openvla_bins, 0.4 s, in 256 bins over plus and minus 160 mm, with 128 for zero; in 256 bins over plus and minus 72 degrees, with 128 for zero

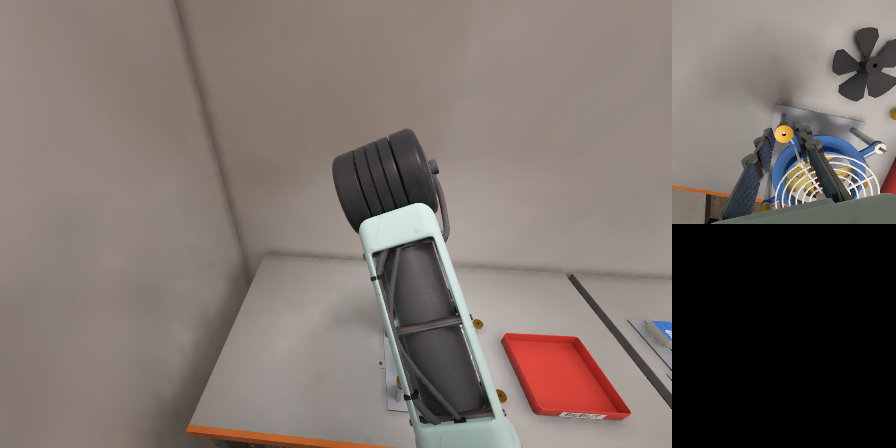R 171 249 777, 1 82 58, 93 -22 30, 35. Base. Camera 1575, 0 -81 -59

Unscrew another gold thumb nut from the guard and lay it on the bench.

129 128 128 129 193 174 37 128 128 128
